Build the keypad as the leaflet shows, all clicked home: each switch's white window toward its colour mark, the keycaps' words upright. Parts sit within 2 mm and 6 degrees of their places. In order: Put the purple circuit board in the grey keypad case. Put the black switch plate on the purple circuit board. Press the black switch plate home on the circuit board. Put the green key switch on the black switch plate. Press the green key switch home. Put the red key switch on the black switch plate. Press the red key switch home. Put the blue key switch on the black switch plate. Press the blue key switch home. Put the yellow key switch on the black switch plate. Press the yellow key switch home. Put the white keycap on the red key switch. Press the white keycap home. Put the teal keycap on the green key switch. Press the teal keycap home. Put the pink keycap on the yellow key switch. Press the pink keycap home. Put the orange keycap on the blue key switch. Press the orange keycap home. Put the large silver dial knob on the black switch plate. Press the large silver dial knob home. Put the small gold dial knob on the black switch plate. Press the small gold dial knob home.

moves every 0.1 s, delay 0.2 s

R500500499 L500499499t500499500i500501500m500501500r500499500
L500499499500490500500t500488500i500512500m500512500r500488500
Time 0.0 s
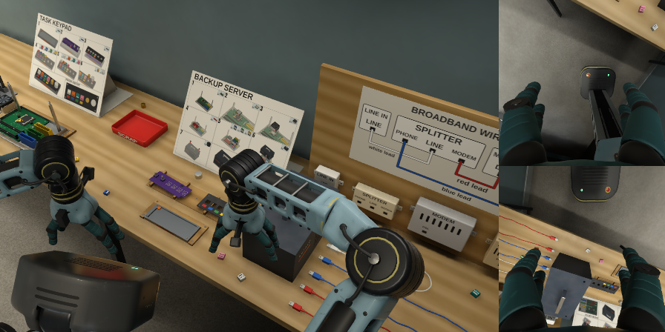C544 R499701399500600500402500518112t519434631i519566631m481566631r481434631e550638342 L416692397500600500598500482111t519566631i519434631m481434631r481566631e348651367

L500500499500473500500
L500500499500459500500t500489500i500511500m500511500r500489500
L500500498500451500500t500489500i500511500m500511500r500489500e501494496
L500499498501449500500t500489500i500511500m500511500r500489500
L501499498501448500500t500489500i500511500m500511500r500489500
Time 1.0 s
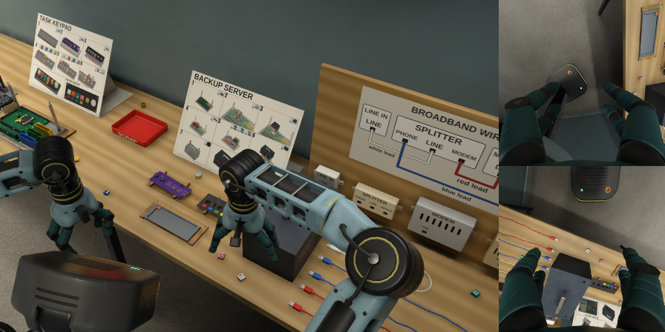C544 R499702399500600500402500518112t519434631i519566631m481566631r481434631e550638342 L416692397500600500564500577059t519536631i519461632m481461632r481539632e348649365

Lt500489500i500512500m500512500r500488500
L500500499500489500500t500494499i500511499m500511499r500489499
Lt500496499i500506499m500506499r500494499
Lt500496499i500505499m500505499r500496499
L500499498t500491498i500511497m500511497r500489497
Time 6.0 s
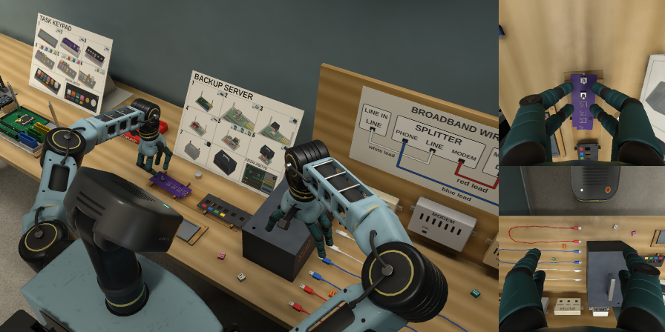C544 R529701406500600500416500554112t519434631i519566631m481566631r481434631e555638334 L427753515500600500560499580023t519520631i519480631m481480631r481520631e392678448

hold
hold
hold
hold
L501498497
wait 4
L501503500
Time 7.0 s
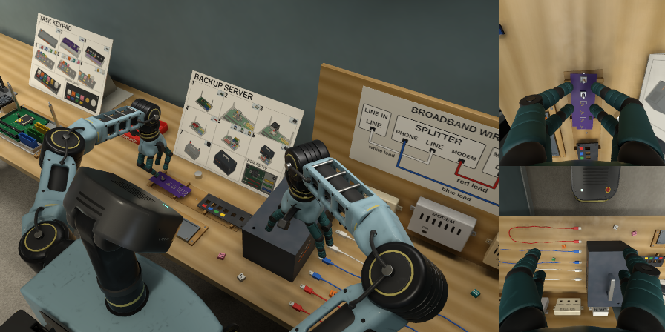C544 R529701406500600500416500554112t519434631i519566631m481566631r481434631e555638335 L427753514500600501560499580023t519520631i519480631m481480631r481520631e392678448

L502508500499501500500
L502513500
L501515500
L500514499
L500512499
L500508498
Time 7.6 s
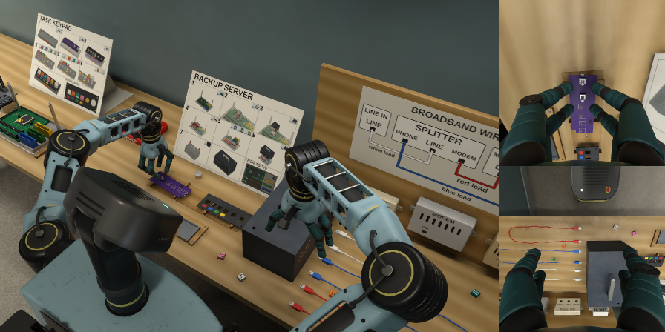C544 R529701407500600500416500554112t519434631i519566631m481566631r481434631e555638335 L428756515501600499561500579023t519520631i519480631m481480631r481520631e394680448

L500505498
hold
Lt500496500i500505500m500505500r500495500
L500499499
Lt500496500r500495500
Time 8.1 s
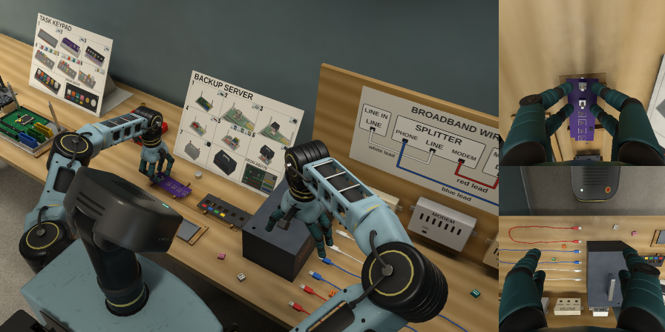C544 R529701406500600500416500554112t519434631i519566631m481566631r481434631e555638334 L428760515501600500561500579023t519520631i519480631m481480631r481520631e395682449

Lt500496500i500505500m500505500r500495500
Lt500496500i500505500m500505500r500495500
Lt500496500r500495500
Lt500496500i500505500m500505500r500495500
Lt500496500i500505500m500505500r500495500
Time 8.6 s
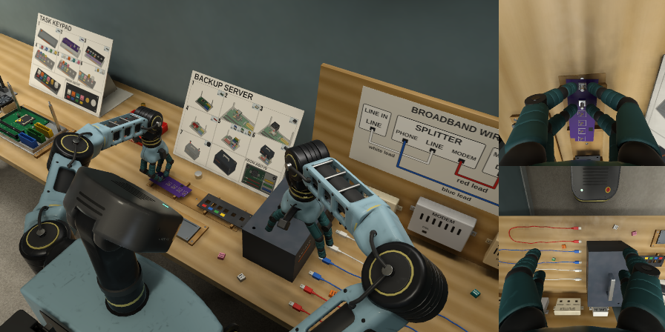C544 R529701406500600500416500554112t519434631i519566631m481566631r481434631e555638334 L427760515501600500561500579011t519514631i519487631m481487631r481513631e395682449

Lt500496500r500495500
Lt500496500m500500501r500499500
Lt500497499i500506498m500506498r500494497
Lt500492496i500515492m500515492r500485492
Lt500487493i500523487m500524487r500477487
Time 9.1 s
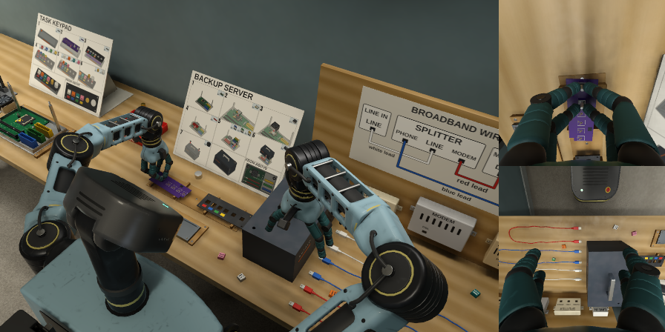C544 R529701406500600500416500554112t519434631i519566631m481566631r481434631e555638334 L428760515501600500561500579002t519509631i519491632m481490632r481509632e395682449

Lt500486492i500523486m500523486r500477487
Li500522487m500522487
hold
Lm500521488
L500497498
L500496498
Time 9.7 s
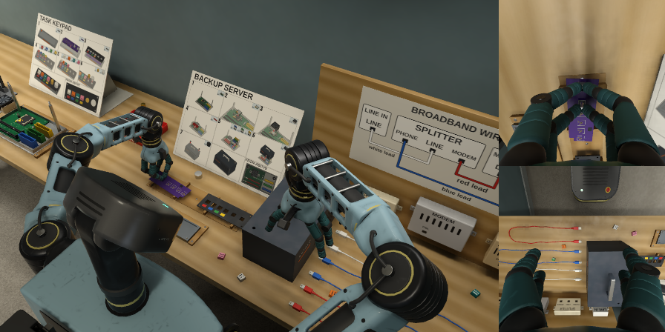C544 R529701406500600500416500554112t519434631i519566631m481566631r481434631e555638334 L428760515500600500561500579000t519508630i519493630m481493630r481507631e395682449

L500492498
L500489498
L500485499
L501482497500501500500
L504481487500510500500
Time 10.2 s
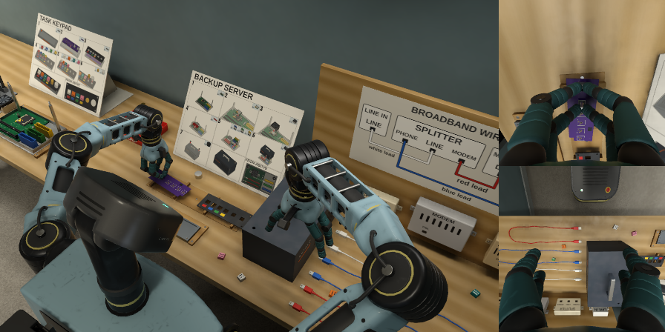C544 R529701406500600500416500554112t519434631i519566631m481566631r481434631e555638334 L428758515500600500561500579000t519508630i519493630m481493630r481507630e395681449

L508484477500521500500e484484496
L511489470500535500500
L511494468500544500500
L511497468500549500500
L511498471499551500500
